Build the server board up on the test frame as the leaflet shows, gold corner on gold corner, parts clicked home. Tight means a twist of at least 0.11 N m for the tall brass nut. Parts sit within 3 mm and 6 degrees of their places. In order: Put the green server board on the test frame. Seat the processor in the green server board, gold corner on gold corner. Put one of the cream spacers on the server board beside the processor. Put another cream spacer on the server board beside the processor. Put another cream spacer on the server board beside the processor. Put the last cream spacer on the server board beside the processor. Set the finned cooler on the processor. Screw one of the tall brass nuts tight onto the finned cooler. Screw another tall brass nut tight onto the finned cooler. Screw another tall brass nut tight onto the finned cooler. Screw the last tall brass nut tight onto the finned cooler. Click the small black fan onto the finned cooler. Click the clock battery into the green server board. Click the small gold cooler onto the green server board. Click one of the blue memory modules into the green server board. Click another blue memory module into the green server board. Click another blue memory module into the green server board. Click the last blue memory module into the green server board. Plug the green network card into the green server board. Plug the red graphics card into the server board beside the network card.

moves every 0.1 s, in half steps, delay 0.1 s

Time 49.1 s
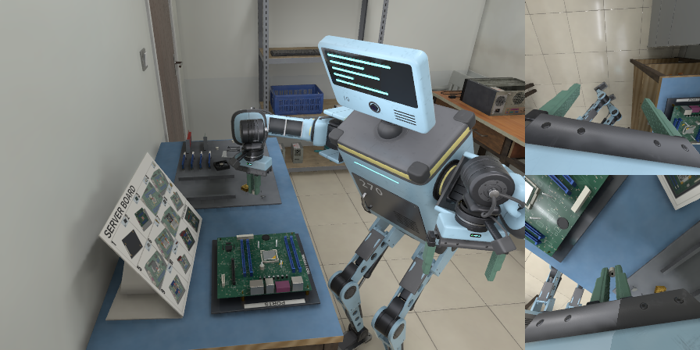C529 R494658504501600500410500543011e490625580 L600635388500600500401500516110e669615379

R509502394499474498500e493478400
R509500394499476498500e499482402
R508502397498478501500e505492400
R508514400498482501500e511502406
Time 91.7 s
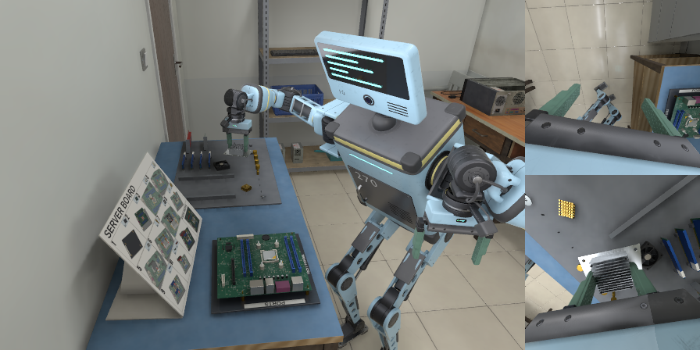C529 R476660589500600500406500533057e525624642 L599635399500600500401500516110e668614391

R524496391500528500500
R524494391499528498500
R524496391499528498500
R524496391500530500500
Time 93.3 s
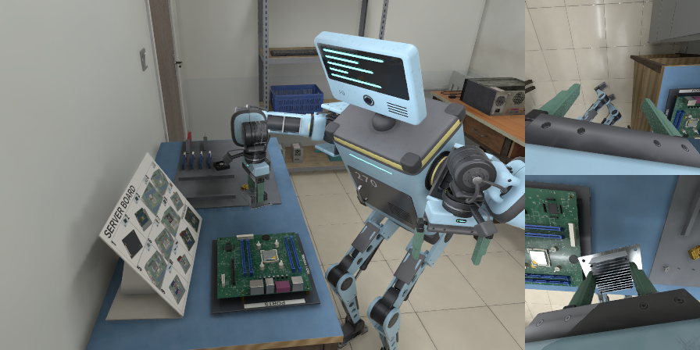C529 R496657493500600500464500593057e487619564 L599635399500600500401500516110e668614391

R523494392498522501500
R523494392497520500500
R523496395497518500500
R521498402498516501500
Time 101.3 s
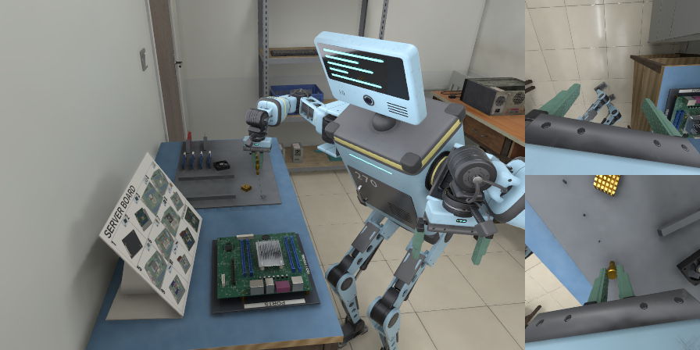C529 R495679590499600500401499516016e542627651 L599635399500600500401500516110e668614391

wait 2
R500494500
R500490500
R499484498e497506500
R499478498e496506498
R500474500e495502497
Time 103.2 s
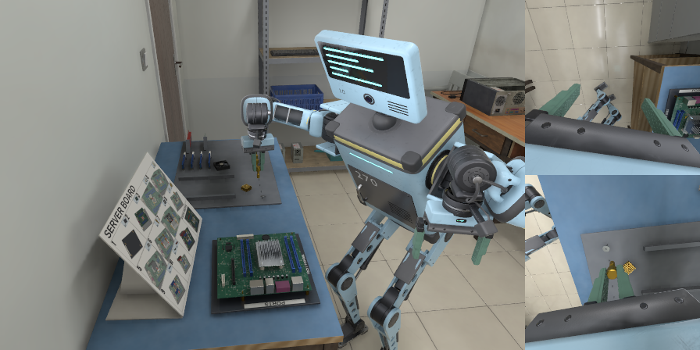C529 R496658542500600501404500471016e496624612 L599635399500600500401500516110e669613391

R504492398500462500500e455490396
R504492401498462501500e466488400
R504492401498464501500e474488403
R505494403499464498500e482480407
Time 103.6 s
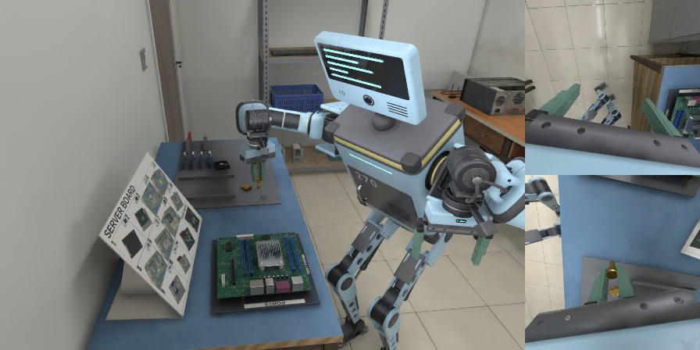C529 R497656519500600501416500446016e488622590 L599635399500600500401500516110e668614391

R504496401499462498500e488472407
R502498402498462501500e496480405
R504496401498464501500
R503496397498464501500
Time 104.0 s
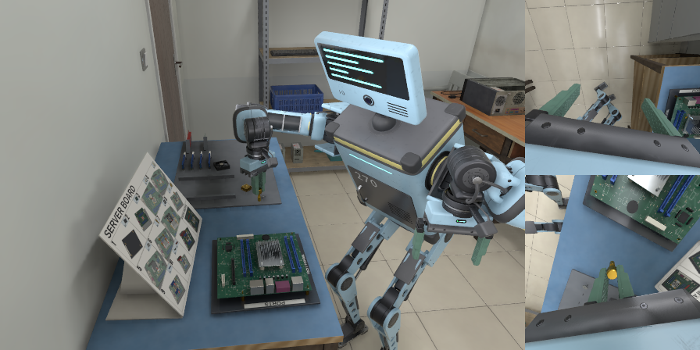C529 R498655498500600501435501424016e487618568 L599635399500600500401500516110e668614391

R501498395498464501500
R503500394500464500500
R504502393500466500500
R503504391498468501500
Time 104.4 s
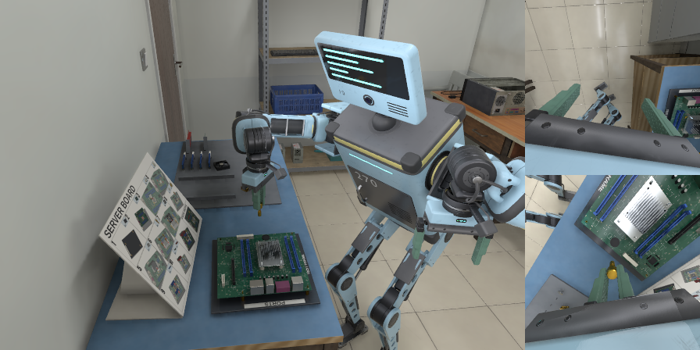C529 R498655475501600501458501409016e491617545 L599635399500600500401500516110e668614391

R503506391497470500500
R503510394497474500500
R503518397498476501500
R501526416498482501500
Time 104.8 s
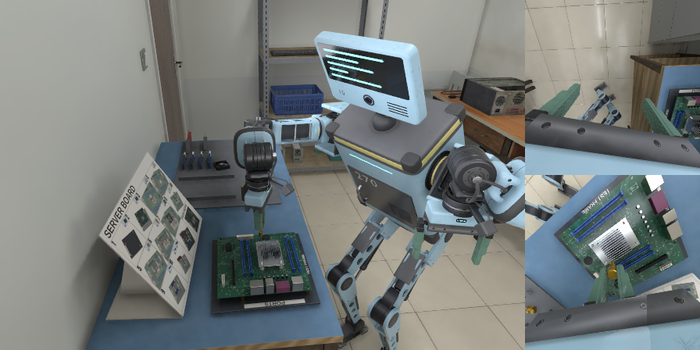C529 R499656451501600501478501402016e503617523 L599635399500600500401500516110e668614391

R500532442498490501500
R498532470498496501500
R498526491
R497516500
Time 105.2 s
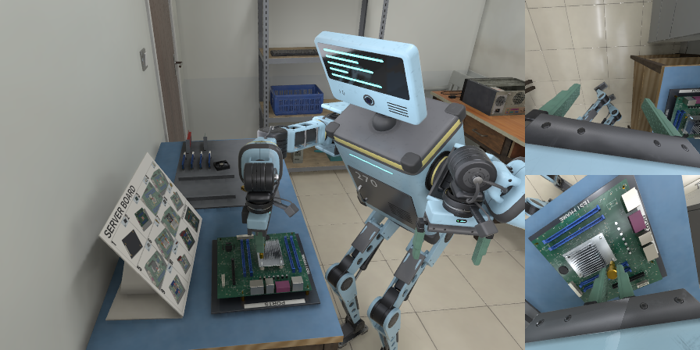C529 R499663440501600500485500401016e509620515 L599635399500600500401500516110e668614391

hold
hold
hold
R501500502
R503502503498500501500
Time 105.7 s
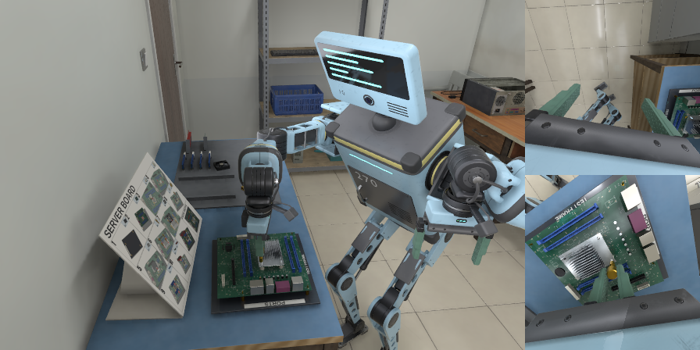C529 R499664440500600500485500401016e509620515 L599635399500600500401500516110e668614391

R503506503
R501508502
R500508500
R500508500
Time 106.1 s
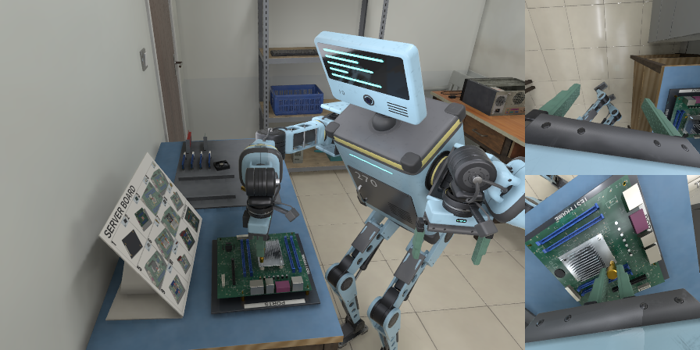C529 R500666440500600499485499401016e508621516 L599635399500600500401500516110e668614391

R500510500
R500510500
R500506500
hold
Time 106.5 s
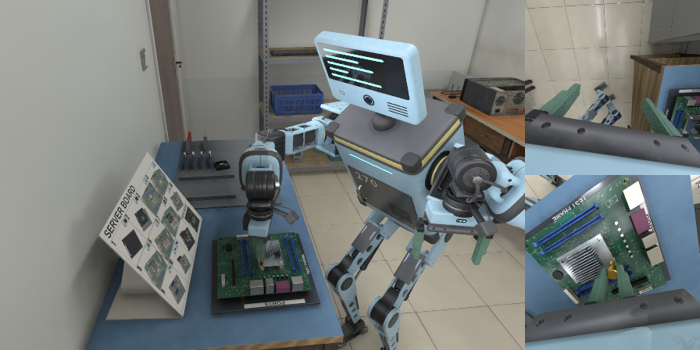C529 R500667440500600499485499401016e507622516 L599635399500600500401500516110e668614391

hold
R500504500500528500500
R500504500500560500500
R500504500500586500500
R500504500500604500500
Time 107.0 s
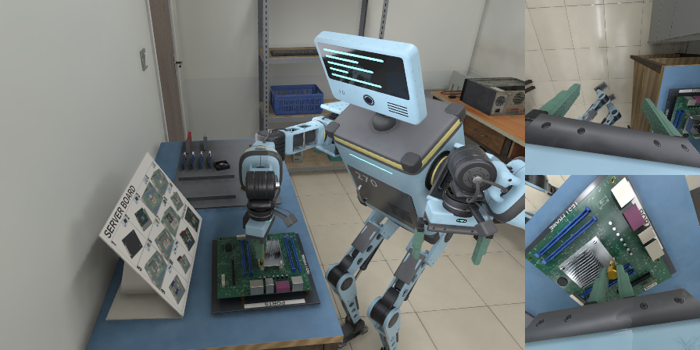C529 R500667440500600500457499410016e507622516 L599635399500600500401500516110e668614391

R500504500500610500500
R500504500500612500500
R499502498500612500500
R499502498499612498500
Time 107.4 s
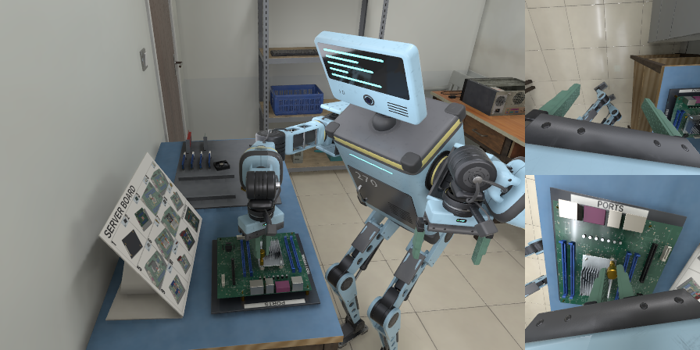C529 R500667441500600500405500470016e508622516 L599635399500600500401500516110e668614391

R499502498499612498500
R499502498500612500500
R499502498500612500500
R497502500500614500500
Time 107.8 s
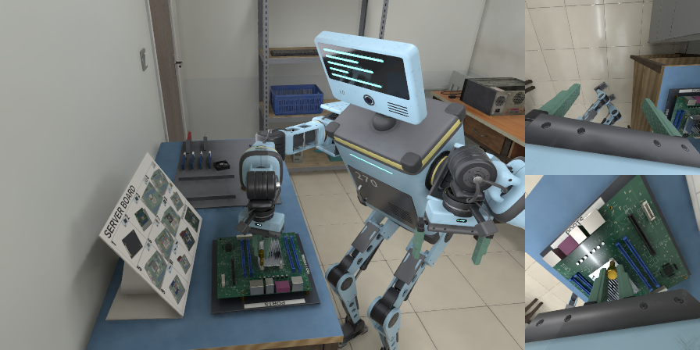C529 R500667441500600500413500550016e508622516 L600635399500600500401500516110e668614391

R497502500500612500500
R497502500500612500500e500494503
R497502500500612500500
R497502500500612500500
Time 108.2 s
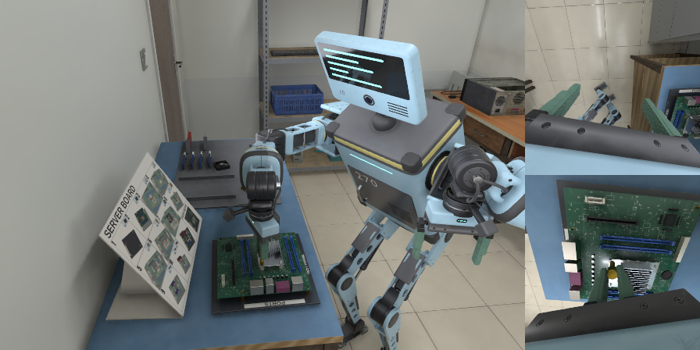C529 R500667440500600500480500598016e508621516 L600635399500600500401500516110e668614391

R496502501500612500500
R496502501500612500500
R496502501498610501500
R496502501498610501500
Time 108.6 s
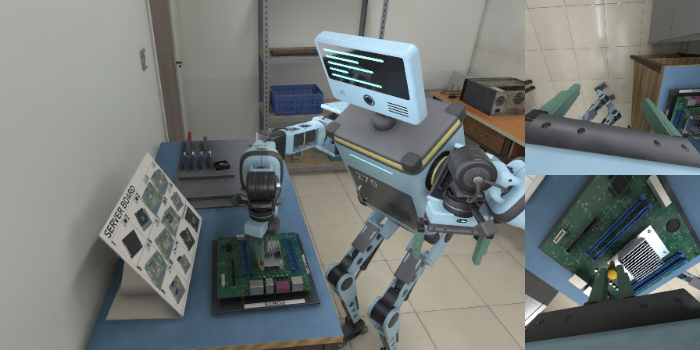C529 R500667440500600500558500582016e508621516 L600635399500600500401500516110e668614391

R497502503500596500500
R497502503500576500500
R497502503500544500500
hold
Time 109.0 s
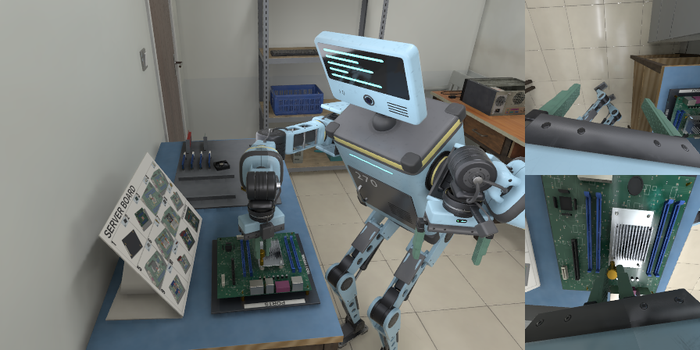C529 R500667440500600500595500531016e508621516 L599635399500600500401500516110e668614391

hold
R500500500
hold
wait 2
R498500501500500500510
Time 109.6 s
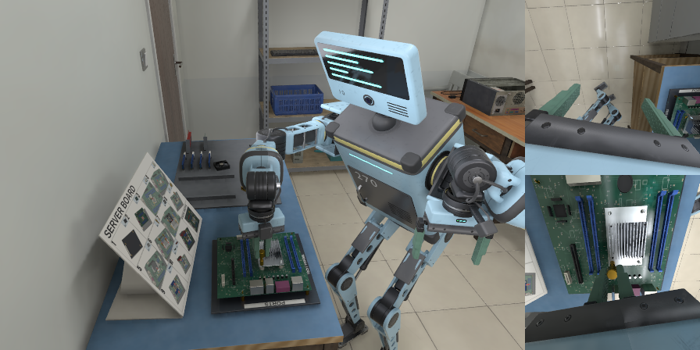C529 R500667440500600500596500528016e508621516 L599635399500600500401500516110e668614391

hold
R500500500500498500500
R500500500500468500500
R500502500500430500500
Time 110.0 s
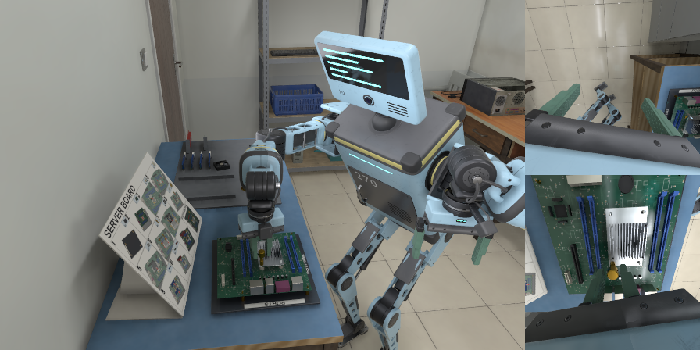C529 R500667440500600500593500538026e508621516 L599635399500600500401500516110e668614391

R498502501500406500500
R498500501500396500500
R500500500500392500500
R500500500500390500500
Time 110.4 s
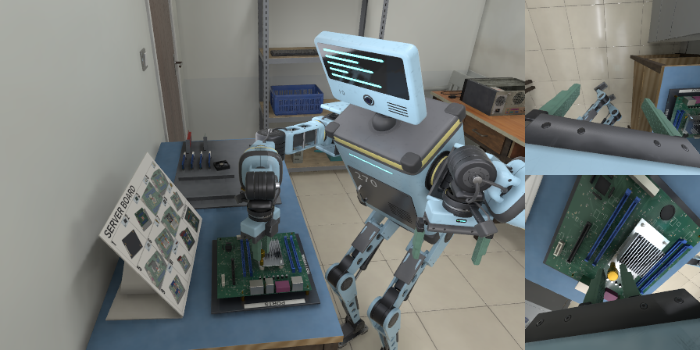C529 R500668440500600500542500591026e507621516 L599635399500600500401500516110e668614391

R500500500500388500500
R500500500500390500500
R500500500498390501500
R500500500498390501500
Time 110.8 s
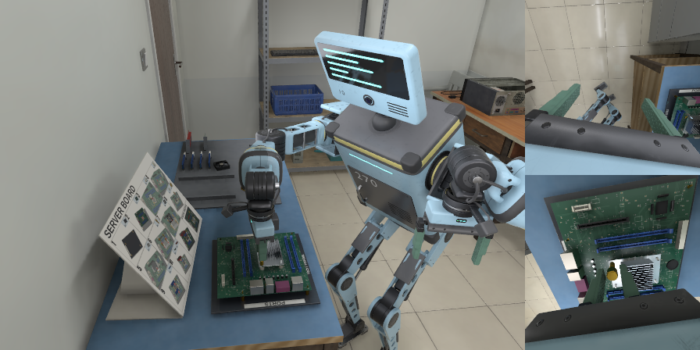C529 R500668440500600499460500592026e507622517 L599635399500600500401500516110e668614391

R500500500501390502500
R500500500501390502500
R500500500500390500500
R500500500500390500500
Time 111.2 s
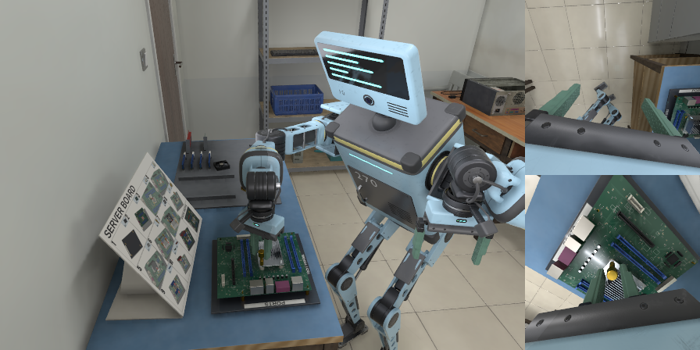C529 R500668440500600500405500532026e507622517 L599635399500600500401500516110e668614391

R500502500500390500500
R500500500500388500500
R500500500500390500500
R500500500500390500500
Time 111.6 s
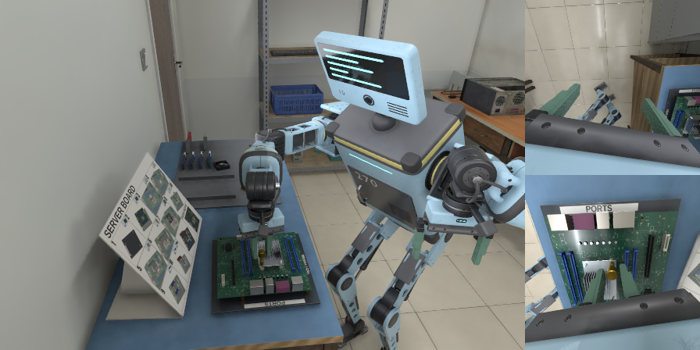C529 R500668440500600499413499451026e507622517 L599635399500600500401500516110e668614391

R500500500500390500500
R500500500501390502500
R500500500501388502500
R500500500500390500500
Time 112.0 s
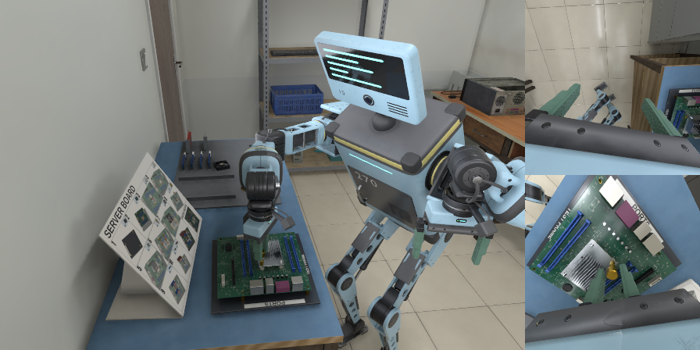C529 R500668440499600500477500403026e507622516 L599635399500600500401500516110e668614391

R500500500500390500500
R500500500500390500500
R500500500500388500500
R500500500500390500500
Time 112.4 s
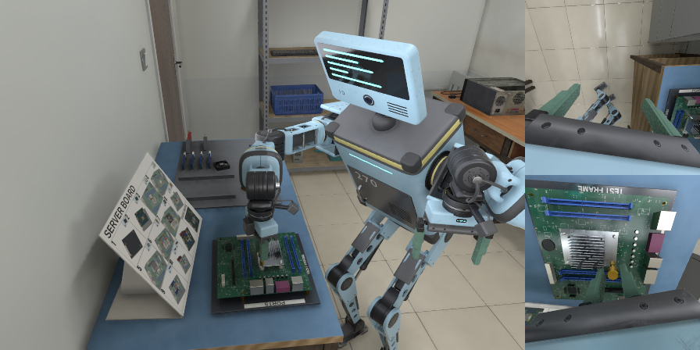C529 R500668440500600499557499418026e507622517 L599635399500600500401500516110e668614391

R500500500501396502500
R500500500501406502500
R500500500500436500500
R500500500500476500500
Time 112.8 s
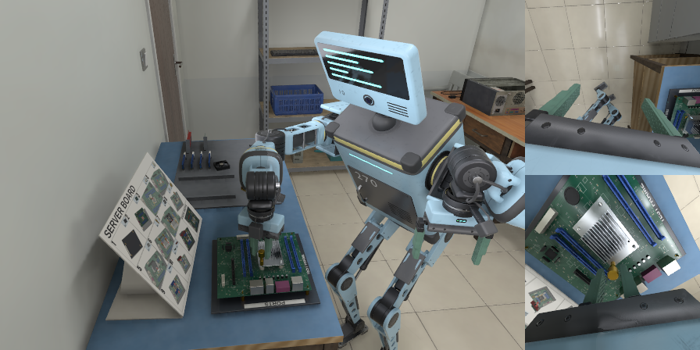C529 R500668440500600499595500470026e507622517 L599635399500600500401500516110e668614391

hold
hold
R500500500500500500474
hold
hold
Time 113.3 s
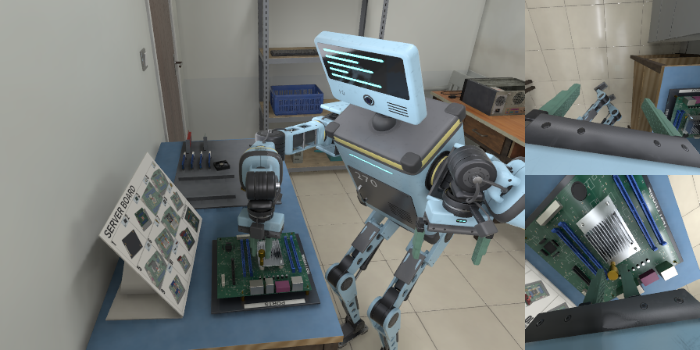C529 R500668440500600499596500472019e507622517 L599635399500600500401500516110e668614391

hold
R499500498500514500500
R499500498500552500500
R498500501500584500500
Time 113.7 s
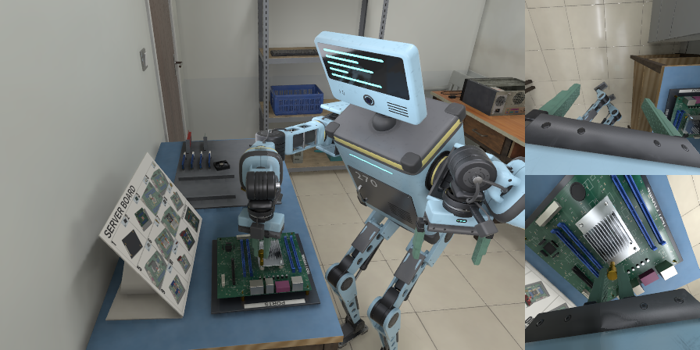C529 R500668440500600499593500463017e507622516 L599635399500600500401500516110e668614391

R498500501500602500500
R498500501500608500500
R497500500500610500500
R499500498500610500500
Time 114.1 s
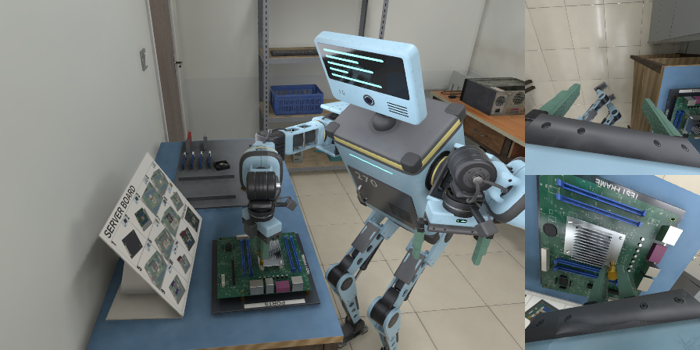C529 R500668440499600500550500414017e507622516 L599635399500600500401500516110e668614391

R497500500499610498500
R498500501499610498500
R498500501500612500500
R497500500500612500500
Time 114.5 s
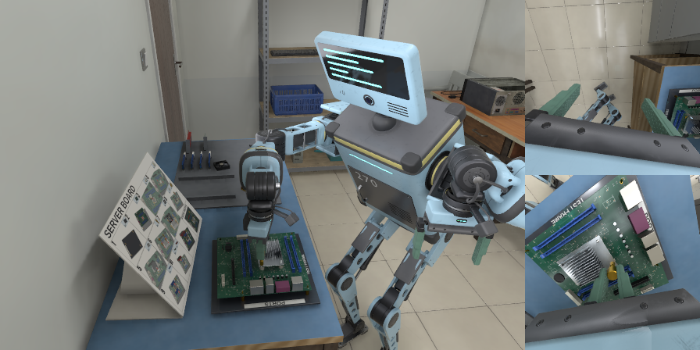C529 R500668440500600500461500408017e508622516 L599635399500600500401500516110e668614391

R497500500500610500500
R498500501500610500500
R498500501500610500500
R498500501500610500500
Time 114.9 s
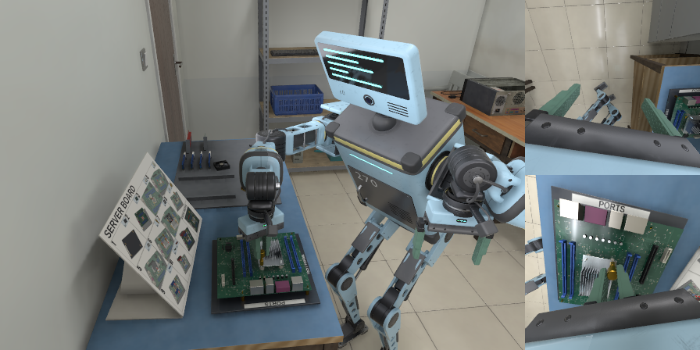C529 R500668440500600500405500468017e508622516 L599635399500600500401500516110e668614391

R498500501498610501500
R498500501498610501500
R498500501500610500500
R498500501500610500500
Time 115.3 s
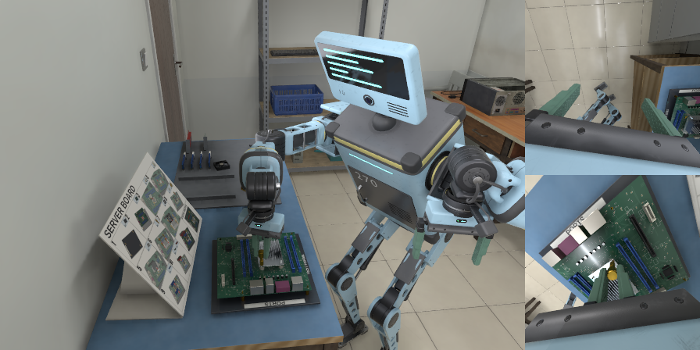C529 R500668440500600500412500548017e508622516 L599635399500600500401500516110e668614391

R498500501500612500500
R498500501500610500500
R498500501500610500500
R498500501500610500500
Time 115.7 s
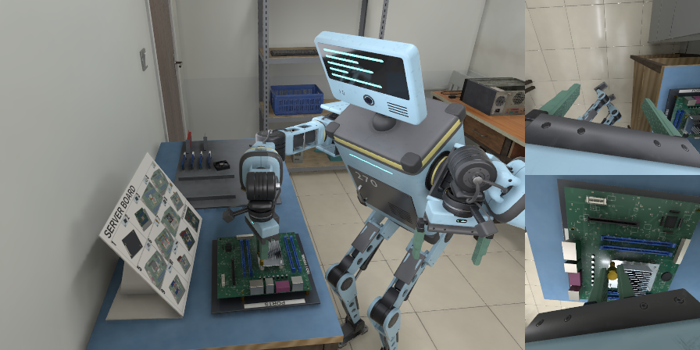C529 R500668440500600500477500597017e508622516 L599635399500600500401500516110e668614391

R498500501498610501500
R498500501498610501500
R498500501500612500500
R499500498499608498500
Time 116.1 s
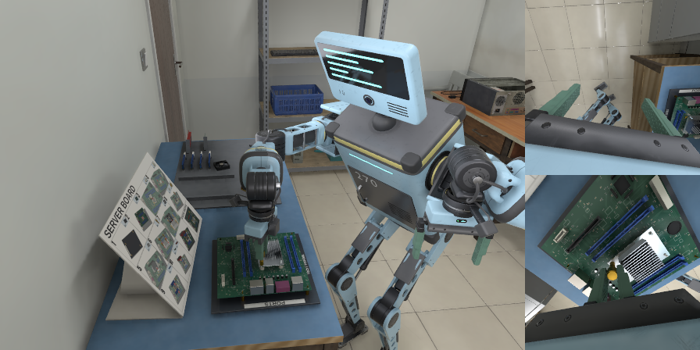C529 R500668440500600500557500582017e508622516 L599635399500600500401500516110e668614391

R499500498499600498500e500492500
R498500501500582500500
R498500501500544500500
hold
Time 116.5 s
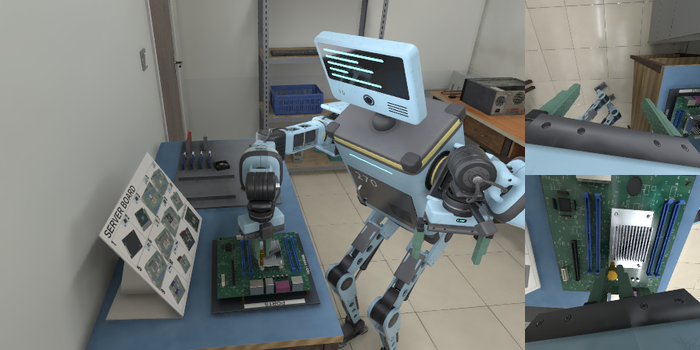C529 R500668440500600500595500530017e508621516 L599635399500600500401500516110e668614391

hold
R499500498500500500510
hold
R500500500
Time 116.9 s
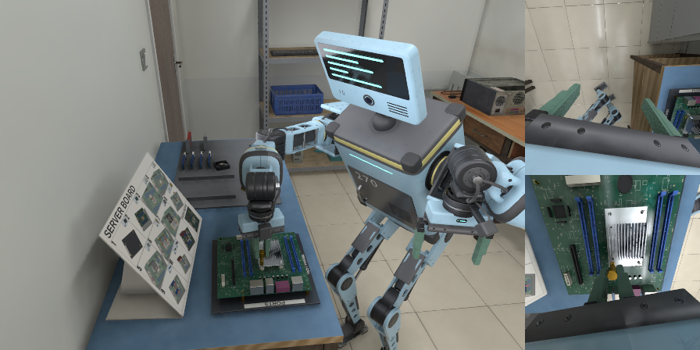C529 R500668440500600500596500528027e508621516 L599635399500600500401500516110e668614391

hold
R500500500500496500500
R500500500500468500500
R500500500500430500500
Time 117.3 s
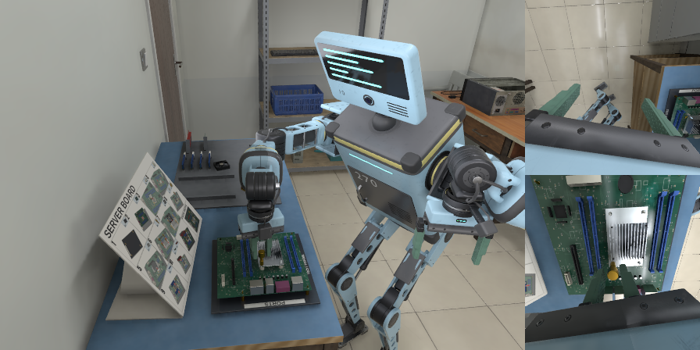C529 R500668440500600500595500532027e508621516 L599635399500600500401500516110e668614391

R500500500500406500500
R500500500500394500500
R500500500500390500500
R500500500500390500500
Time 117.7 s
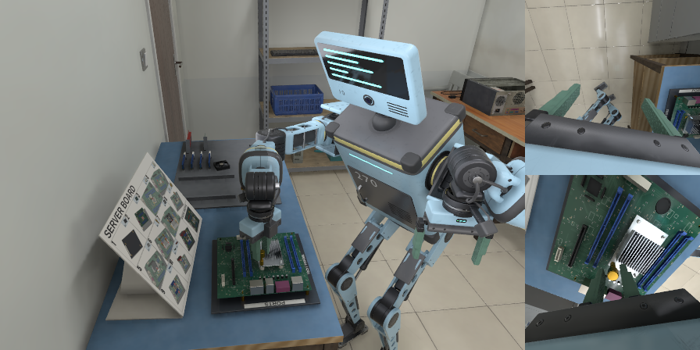C529 R500668440500600500550500587027e508621516 L599635399500600500401500516110e668614391

R500500500498390501500
R500500500498390501500
R500500500500390500500
R500500500501388502500
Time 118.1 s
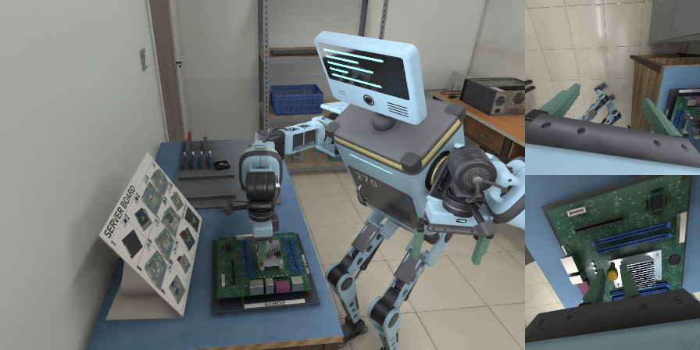C529 R500668440500600499470501595027e507621517 L599635399500600500401500516110e668614391

R500500500501390502500
R500500500500390500500
R500500500500390500500
R500500500500390500500
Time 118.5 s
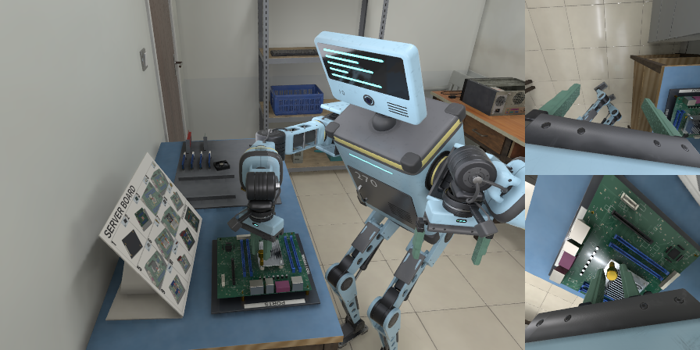C529 R500668440500600500409500541027e507622516 L599635399500600500401500516110e668614391

R500500500500390500500
R500500500500390500500
R500500500500388500500
R500500500500390500500
